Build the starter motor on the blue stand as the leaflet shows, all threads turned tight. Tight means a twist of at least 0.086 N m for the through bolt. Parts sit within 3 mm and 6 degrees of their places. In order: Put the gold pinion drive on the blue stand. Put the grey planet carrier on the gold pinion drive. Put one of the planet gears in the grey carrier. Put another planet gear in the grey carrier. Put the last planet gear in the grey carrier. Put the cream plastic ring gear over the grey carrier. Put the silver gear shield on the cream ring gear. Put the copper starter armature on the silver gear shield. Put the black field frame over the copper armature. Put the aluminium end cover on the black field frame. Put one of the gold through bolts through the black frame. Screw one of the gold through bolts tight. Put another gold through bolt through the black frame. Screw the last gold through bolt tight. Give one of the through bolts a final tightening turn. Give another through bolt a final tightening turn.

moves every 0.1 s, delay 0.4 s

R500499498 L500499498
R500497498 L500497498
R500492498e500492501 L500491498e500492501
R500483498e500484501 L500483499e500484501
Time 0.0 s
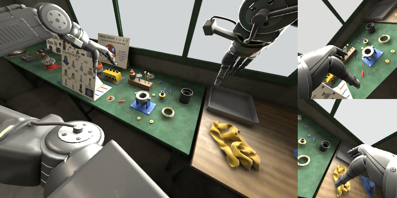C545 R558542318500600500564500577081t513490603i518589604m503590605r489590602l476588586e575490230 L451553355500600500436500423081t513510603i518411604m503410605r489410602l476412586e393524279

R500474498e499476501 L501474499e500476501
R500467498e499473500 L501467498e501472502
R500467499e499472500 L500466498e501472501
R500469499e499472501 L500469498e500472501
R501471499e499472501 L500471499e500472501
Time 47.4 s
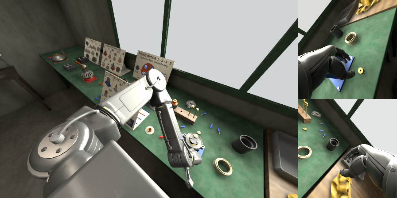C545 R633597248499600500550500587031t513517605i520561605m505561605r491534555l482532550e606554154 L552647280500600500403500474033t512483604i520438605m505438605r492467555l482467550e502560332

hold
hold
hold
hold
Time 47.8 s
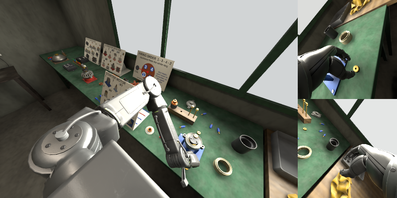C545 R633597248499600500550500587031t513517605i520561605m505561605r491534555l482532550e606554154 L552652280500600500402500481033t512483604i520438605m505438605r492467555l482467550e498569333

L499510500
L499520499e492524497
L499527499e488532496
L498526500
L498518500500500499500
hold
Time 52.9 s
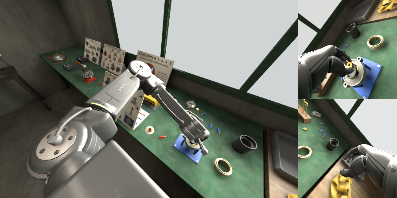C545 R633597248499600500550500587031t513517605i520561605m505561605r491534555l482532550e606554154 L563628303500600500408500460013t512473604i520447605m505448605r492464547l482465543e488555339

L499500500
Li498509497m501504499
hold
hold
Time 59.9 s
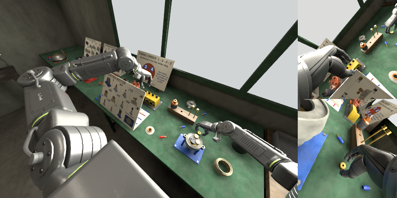C545 R587658329499600499449500586033t512517604i520562605m505562605r491534555l482532550e598582244 L496586363500600500424500435025t513479604i520442605m505442605r492466556l482467550e408552320

hold
Rt500506500i500495500m500495500
Rt500511500i500490500m500489500
Rt500511500i500489500m500489500
Rt500505499i500499500m500498500l500501500
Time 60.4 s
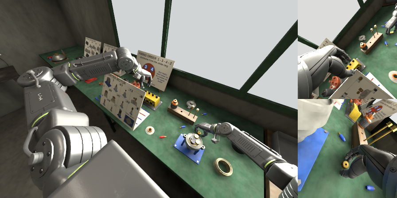C545 R587662329500600500449500586033t512517604i520562605m505562605r491534555l482532550e597584244 L496586363500600500424500435025t513479604i520442605m505442605r492466556l482467550e408552320

Rt501509497i499498499m500497498r500500498l500501499
Rt501514495i499496498m499495497l500500498
R500493498i499494498m499493497r500500498l501500498
R499481498i499493498m499493497r500500498l501500498
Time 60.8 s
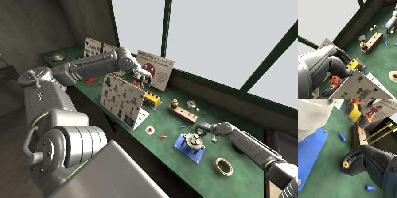C545 R587662329500600500449500586016t513525605i520553605m506554606r491534555l482532550e597584244 L496586363500600500424500435025t513479604i520442605m505442605r492466556l482467550e408552320

R496464496501504499500r500500498l501500498
R490449492500510499500r500500498l500500498e527450491
R485439487500516500500r500500498l500500498e528431492
R481435483500519501500e521418495
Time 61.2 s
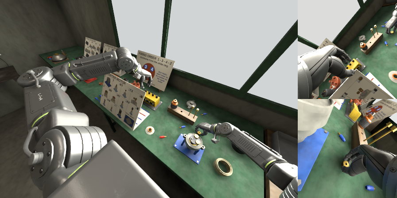C545 R587661329500600500449500586014t513528604i520554605m505554605r492534553l483533548e597584244 L496586363500600500424500435025t513479604i520442605m505442605r492466556l482467550e408552320

R479435480500521501500r500500498l500500498e515425492
R477437479500522501500e511442488
R472443476499523501500
R466450472500523501500t500511497r500501498l500501499
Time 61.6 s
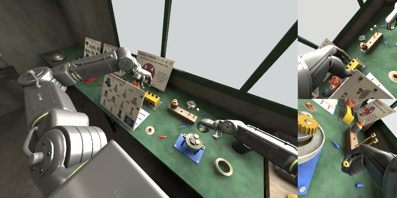C545 R584646327501600500459500591014t513527604i520554605m504554604r492534551l482533546e604571242 L496586363500600500424500435025t513479604i520442605m505442605r492466556l482467550e408552320

R460465467500522501500
R455484464500522500500
R457501466500520500500
R465513473501517500500e496520510
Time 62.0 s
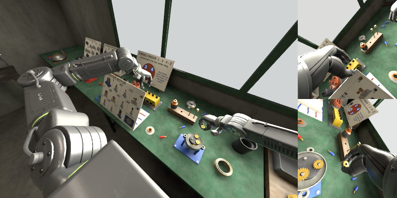C545 R577626321500600500482500598014t513527604i520553605m504554604r492534549l482533544e609550238 L496586363500600500424500435025t513479604i520442605m505442605r492466556l482467550e408552320

R477515483501512500500e496518510
R489511490e496510507
R495506495
hold
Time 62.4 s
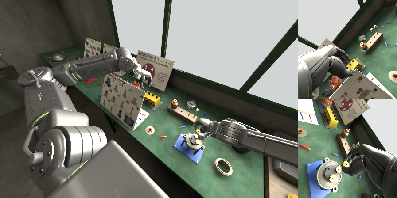C545 R563621310500600500506500600014t512527604i520553605m504554604r492535548l482534543e611549235 L496586363500600500424500435025t513479604i520442605m505442605r492466556l482467550e408552321

hold
hold
hold
hold
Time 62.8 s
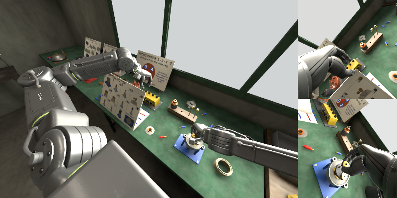C545 R559625307500600500514500599014t512527604i520553605m504554604r492535548l482534543e610553237 L496586363500600500424500435025t513479604i520442605m505442605r492466556l482467550e409552320

Rt499512496m501494498r500501499l500501499
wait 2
R499503497
R498506496500500501500
R498510496
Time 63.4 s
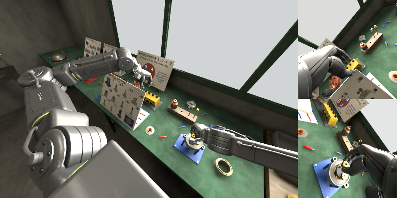C545 R559625307500600500514500599014t512527604i520553605m505554604r492535547l482534543e610553238 L496586363500600500424500435025t513479604i520442605m505442605r492466556l482467550e408552320

R499512497t502512497
R500513498
R500513498
R500509498
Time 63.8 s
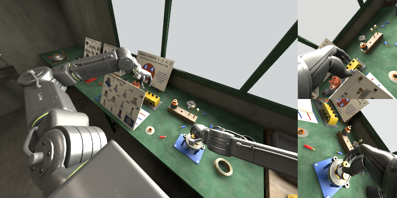C545 R558626306500600500514500599014t511527604i520553605m506554605r492536547l482535542e610554238 L496586363500600500424500435025t513479604i520442605m505442605r492466556l482467550e409552320

R500505499
hold
hold
hold
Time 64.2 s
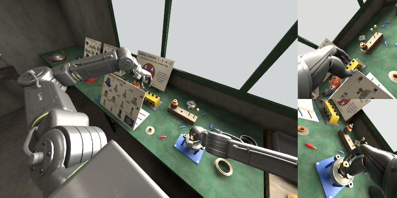C545 R558630306499600500514500599014t512527604i520553605m506554605r492536547l482535542e610557238 L496586363500600500424500435025t513479604i520442605m505442605r492466556l482467550e408552320

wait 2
Rt501506498i500497499m500497499
Rt500499500i500499500m500499500
Ri500501500m500501500
Rt500499500i500502500m500502500
Rt500499500i500503500m500503500
Rt500498500i500503500m500503500
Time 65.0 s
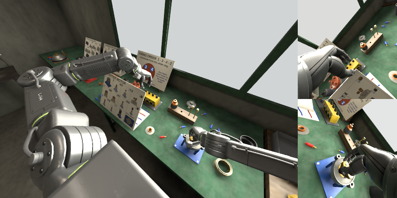C545 R558631306499600500514500599015t512526604i520553605m506554605r492536547l482535542e609558238 L496586363500600500424500435025t513479604i520442605m505442605r492466556l482467550e409552320

Rt500497500i500503500m500503500
Rt501496500m500501500r500500503l501498502
Rr500499503l500499504
Rr500498506l500499503
R500496498i500501501r500499504l500499505
R500490498
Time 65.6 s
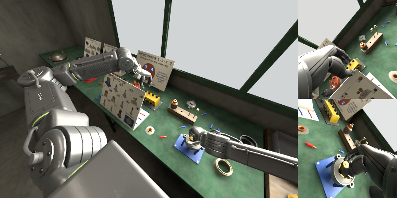C545 R558631306499600500514500599022t511523605i520557605m506558605r492536547l482535542e609558238 L496586363500600500424500435025t513479604i520442605m505442605r492466556l482467550e409552320

R500483498r500500502
R500478499
R500479499r500500502l500500501e501484500
R500486499
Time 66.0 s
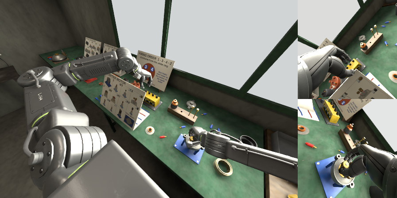C545 R558631306499600500514500599025t512520604i520558605m506558605r492534552l482533546e609558238 L496586363500600500424500435025t513479604i520442605m505442605r492466556l482467550e408552320

hold
hold
hold
R511499492500502500500t500497500i500502500m499503500
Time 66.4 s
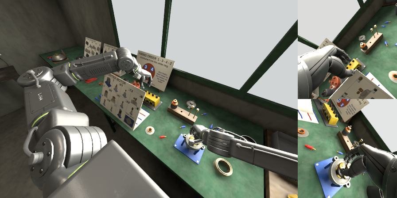C545 R558626306499600500514500599026t512520604i520559606m506558605r492534554l482532549e610555237 L496586363500600500424500435025t513479604i520442605m505442605r492466556l482467550e408552320

R523500484500505500500t500492500i500508500m499508500
R538501475500508500500t500487500i500513500m500513500
R549505468500511500500t500483500i500517500m500516500e520499454
R554511464500513500500t500482500i500518500m500518500e519502451
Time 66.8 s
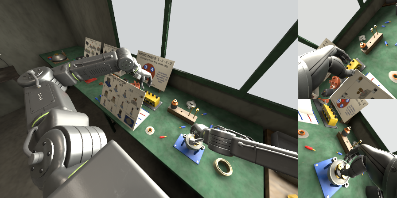C545 R558624306499600500514500599026t512520604i520559606m506558605r492534555l482532550e610553237 L496586363500600500424500435025t513479604i520442605m505442605r492466556l482467550e408552320

R556517463500514499500t500481499i500514500m500518500e516506449
R554526465500514499500i500512498m500513500e512513453
R551533466499514499500e509516457
R548539468499513500500e505520463
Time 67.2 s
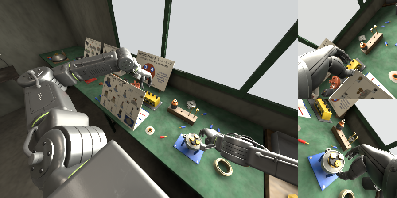C545 R570625299499600500522500597056t512506605i520574606m505573605r492534555l482532550e615553228 L496586363500600500424500435025t513479604i520442605m505442605r492466556l482467550e408552320

R544541470500513500500m500501500e503519468
R537537475500511500500e501517476
R528529480500509499500e500514483
R517518488
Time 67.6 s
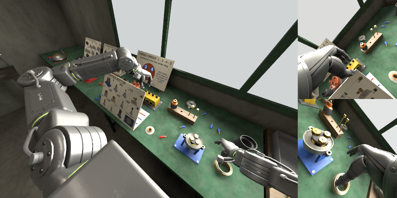C545 R585631289499600500535500593081t512490603i520588605m505589605r492534555l482532550e619556212 L496586363500600500424500435025t513479604i520442605m505442605r492466556l482467550e408552321

hold
hold
R501500499
hold
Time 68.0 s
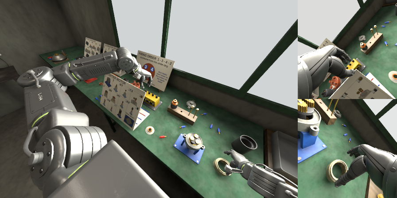C545 R599644281499600500548500588081t512490603i520589604m505589605r492534555l482532550e620562203 L496586363500600500424500435025t513479604i520442605m505442605r492466556l482467550e408552321

hold
hold
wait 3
R499501499
R499507499
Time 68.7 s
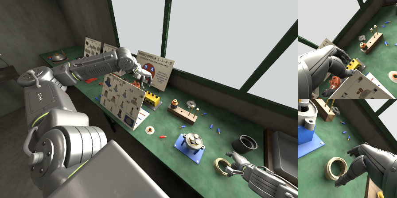C545 R600646280500600500549500587081t512490603i520589604m505589605r492534555l482532550e620563202 L496586363500600500424500435025t513479604i520442605m505442605r492466556l482467550e408552321

R500515499
R500523499
R500528499
R500527499
R499522499
R499513499
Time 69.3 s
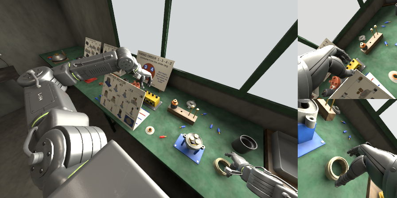C545 R600649280500600500549500587081t512490603i520589604m505589605r492534555l482532550e620564202 L496586363500600500424500435025t513479604i520442605m505442605r492466556l482467550e408552321

R500506499
R500502499
hold
hold
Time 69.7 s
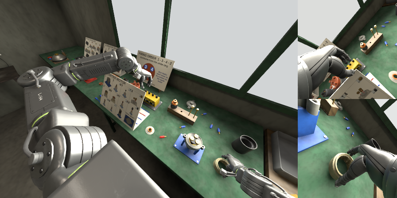C545 R600657280500600500549500587081t512490603i520589604m505589605r492534555l482532550e618569204 L496586363500600500424500435025t513479604i520442605m505442605r492466556l482467550e408552321

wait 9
Rt500504501i500497501m500499500
Rt500509501i500492501m500495500
hold
Rm500495500
Rt500500501i500500501m500495500
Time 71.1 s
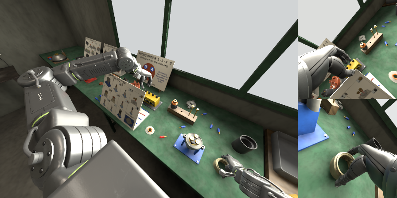C545 R600658280500600500549500587081t512490603i520589604m505589605r492534555l482532550e618571204 L496586363500600500424500435025t513479604i520442605m505442605r492466556l482467550e408552321

Rt500505501i499496501m500499500
Rt501519501i499489501m500494500r500500499l501501499
Rt501532499i499483501m500488500r500500497l501500498
Rt502537497i499481501m500483499
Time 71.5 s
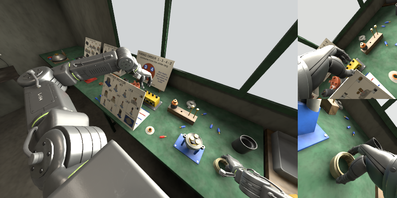C545 R600658280500600500549500587077t512496604i521585605m505585605r492534555l482532550e618571204 L496586363500600500424500435025t513479604i520442605m505442605r492466556l482467550e408552321

R499491500t502535498m500484500l501500498e502492501
R497478501t502531499i498482502m500485500r500500498l501500498e503485500
R491462505t501529499i498483502m500486500r500500498e504479501
R483450511500499500500t502533498i498481502m500484500r500500498l500500498e504474505
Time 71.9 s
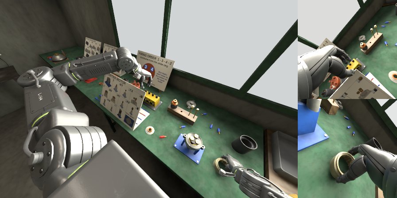C545 R600658280500600500549500587074t512497604i520584605m505584605r492534554l482533549e618571204 L496586363500600500424500435025t513479604i520442605m505442605r492466556l482467550e408552321

R476443516500498500500t502535498i498480502m500483500r500500498l500500498e503471512
R471440519500497500500r500500498e501471518
R468440521500497500500t502535497r499500498l500501498e500469522
R465441522500497500500
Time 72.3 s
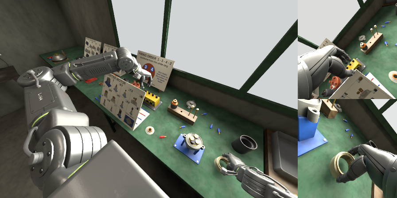C545 R599651281500600500549500587074t512498604i520584605m505584605r492534551l483533546e619567204 L496586363500600500424500435025t513479604i520442605m505442605r492466556l482467550e408552321

R461448526500497500500r500501498
R455458530500496500500r500501499l500501499
R450474534e483487556
R446489536500497501500
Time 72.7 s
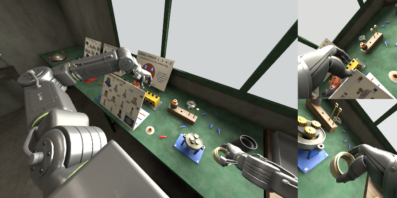C545 R590632287500600500547499588073t512498604i520584605m505584605r492534549l482533544e619558209 L496586363500600500424500435025t513479604i520442605m505442605r492466556l482467550e408552321

R451500532500497501500
R459506526t501534498r500501499l500501500
R474505516
R487503508
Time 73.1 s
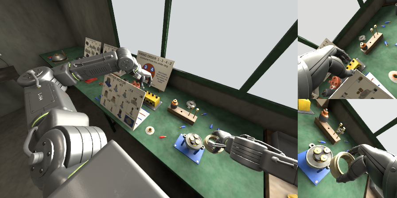C545 R576620297500600500544500590073t512498604i520584605m505584605r492535548l482534543e617552222 L496586363500600500424500435025t513479604i520442605m505442605r492466556l482467550e408552321

R495501502
hold
hold
hold
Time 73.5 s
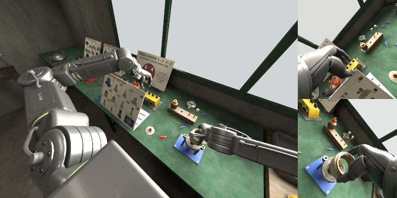C545 R563621305500600500542500591073t512498604i520584605m505584605r492536547l482535543e610554237 L496586363500600500424500435025t513479604i520442605m505442605r492466556l482467550e409552320

hold
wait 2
R499502498500500498500e498496505
R499506497499500497500e494493509
R498509498e494491510
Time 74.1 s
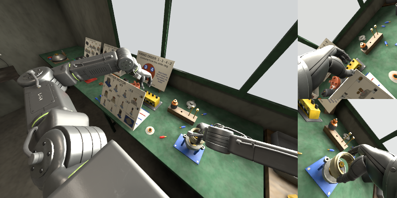C545 R563622306500600500542500591073t512498604i520584605m505584605r492536547l482535543e609554238 L496586363500600500424500435025t513479604i520442605m505442605r492466556l482467550e408552320

R499510498e495494508
R500512499e496499506
R500514498e497506505
R500516498
R500515498
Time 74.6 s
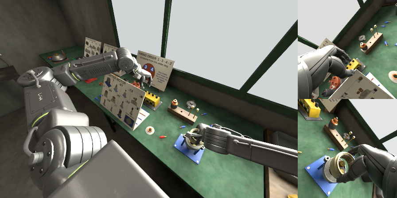C545 R562623306502600499542500591073t512498604i520584605m505584605r492536547l482535543e608553240 L496586363500600500424500435025t513479604i520442605m505442605r492466556l482467550e408552320

R500513499
R500511499
R500508499t503535497
hold
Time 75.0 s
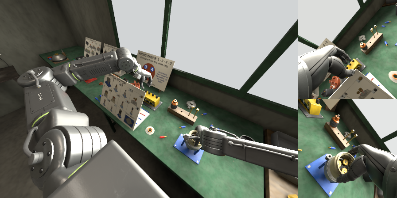C545 R562628306502600499542500591073t512498604i520584605m505584605r492536547l482535543e607553242 L496586363500600500424500435025t513479604i520442605m505442605r492466556l482467550e408552320

hold
hold
hold
Rt503534498
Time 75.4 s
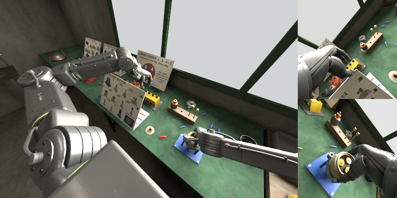C545 R562631306502600499542500591073t511498604i520584605m505584605r492536547l482535543e607556242 L496586363500600500424500435025t513479604i520442605m505442605r492466556l482467550e409552320

hold
Rt503533498
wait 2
Rt501517501i499490501m500492500
Rt500501500i500500501m500500501
Rt500499500i500501500m500501500
Rt500499500i500501500m500502500
Rt500498500i500501500m500502500
Ri500502500m500502500
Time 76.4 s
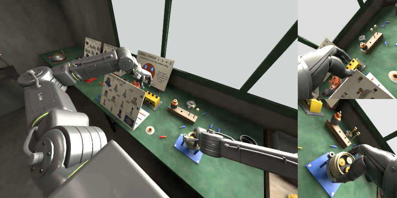C545 R562632306502600499542500591074t512498604i520584605m505584605r492536547l482535543e607556242 L496586363500600500424500435025t513479604i520442605m505442605r492466556l482467550e409552321

Rt501495499i500503499m500503500r500500502l500498502
Rm500502500r500499503l500499502
Rt501497500i500501500m501501500r500498506l500498505
Rl500500503
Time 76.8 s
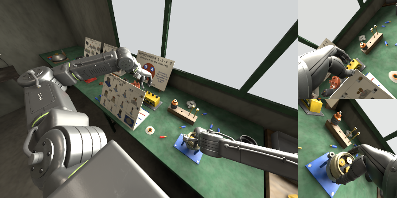C545 R562632306502600499542500591079t512495604i520587605m505587606r492536547l482535543e607556242 L496586363500600500424500435025t513479604i520442605m505442605r492466556l482467550e409552320

Rr500500503l500500502
Ri500499500r500500503l500500501
Rl501499503
hold
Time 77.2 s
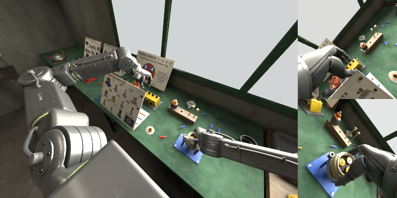C545 R562632306502600499542500591081t512490603i520588605m505589606r492535550l482534545e607556242 L496586363500600500424500435025t513479604i520442605m505442605r492466556l482467550e409552320

R500495498
R500487498
R500477498
R500470499e502480497
R500472499e501480498
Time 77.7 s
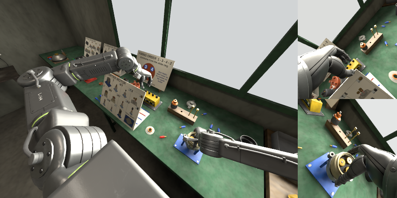C545 R562632306502600499542500591081t513491604i520588604m506589606r492534555l482533550e607556242 L496586363500600500424500435025t513479604i520442605m505442605r492466556l482467550e409552320

R500481499
hold
hold
hold
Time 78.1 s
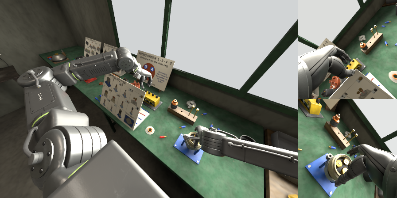C545 R562627306502600499542500591081t513491604i520588604m506589606r492534555l482533550e607553241 L496586363500600500424500435025t513479604i520442605m505442605r492466556l482467550e409552320

hold
R510496491 L512501498501501500500t500506500i500494500m500494500
R521492482 L524505496501502500500t500509500i500492500m500492500
R536487470500501500500 L534518491500503500500
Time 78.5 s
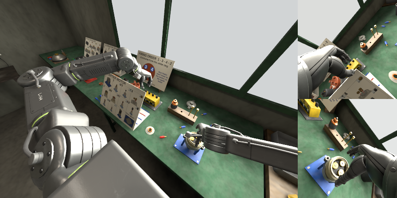C545 R562622306502600499542500591081t513491604i520588604m506589606r492534555l482533550e607550241 L496586363500600500424500435025t513479604i520442605m505442605r492466556l482467550e409552320

R546484461500502500500e527486442 L536533484500504500500
R552482456500502501500e526484431 L526548478500505500500
R554481454500502501500e520484427 L512557474500505499500
R554480454500502501500 L500562471500505499500
R554480454500503500500 L494564471500504499500
